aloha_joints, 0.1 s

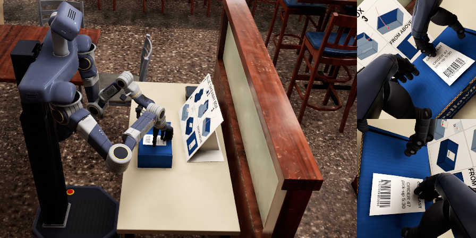R joints 35 71 -86 96 72 -70 0, 461 -57 108, -10 -18 -98, 50 84 -21, 66, tips 15 7 125, 21 88 126, 4 86 126, -12 88 122, -28 90 109. L joints 7 13 -32 127 3 -97 13, 400 62 139, 5 -8 -100, -96 28 -7, 66, tips 15 -6 125, 21 -87 126, 4 -87 126, -12 -88 122, -28 -90 109. Torso joints 577. Base. Camera 433 -1498 1362, 6 79 -61, 100 -3 7
[0.131, 0.225, -0.567, 2.223, 0.051, -1.697, 0.232, 0.68, 0.015, -0.006, 0.125, 0.021, -0.087, 0.126, 0.004, -0.087, 0.126, -0.012, -0.088, 0.122, -0.028, -0.090, 0.109, 0.609, 1.248, -1.506, 1.667, 1.253, -1.225, -0.002, 0.68, 0.015, 0.007, 0.125, 0.021, 0.088, 0.126, 0.004, 0.086, 0.126, -0.012, 0.088, 0.122, -0.028, 0.090, 0.109, 0.577, 0.000, 0.000, 0.000]

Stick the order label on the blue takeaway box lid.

[0.188, 0.406, -0.505, 2.081, 0.270, -1.918, 0.046, 0.68, 0.015, -0.006, 0.125, 0.021, -0.087, 0.126, 0.004, -0.087, 0.126, -0.012, -0.088, 0.122, -0.028, -0.090, 0.109, 0.601, 1.247, -1.514, 1.656, 1.254, -1.233, -0.002, 0.73, 0.015, 0.006, 0.125, 0.021, 0.090, 0.125, 0.004, 0.092, 0.126, -0.012, 0.088, 0.122, -0.028, 0.089, 0.109, 0.577, 0.000, 0.000, 0.000]
